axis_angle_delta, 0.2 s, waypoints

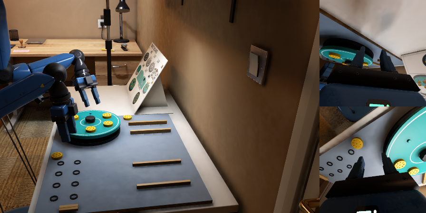R 344 -83 864, 13 -1 -99, 28 96 3, 51. L 417 243 850, 30 -48 -82, 84 54 0, 45. Base. Camera 474 -1076 1388, 18 90 -39, 98 -18 4

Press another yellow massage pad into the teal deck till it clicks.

right position: -3.4 -2.6 -2.2; rotation: 0.14 0.80 -0.58 6.8
left position: 0.0 0.0 0.0
base: 0.0 0.0 0.0
